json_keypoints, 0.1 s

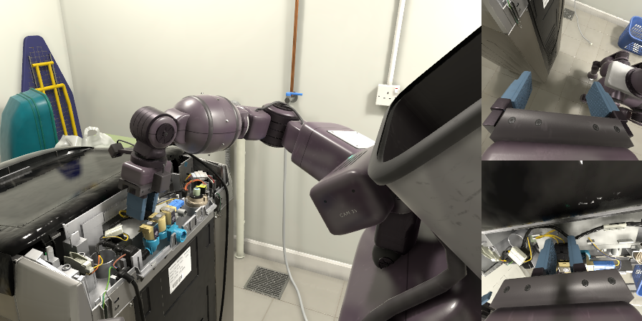R 772 -77 69, 15 17 -97, -3 -98 -17, 22. L 502 276 63, 23 -74 -63, -97 -25 -6, 94. Camera 321 457 448, 37 -85 -37, -92 -40 1
{"right": {"points": [753.8, -96.8, 186.0, 772.7, -56.2, 72.7, 771.6, -97.6, 65.5]}, "left": {"points": [474.9, 364.6, 138.9, 447.1, 261.8, 59.4, 557.3, 290.0, 66.2]}}

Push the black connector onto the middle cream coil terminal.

{"right": {"points": [747.1, -95.6, 185.4, 763.6, -66.2, 69.8, 763.2, -85.9, 66.4]}, "left": {"points": [473.5, 364.6, 139.4, 445.8, 261.8, 59.9, 556.0, 290.0, 66.8]}}
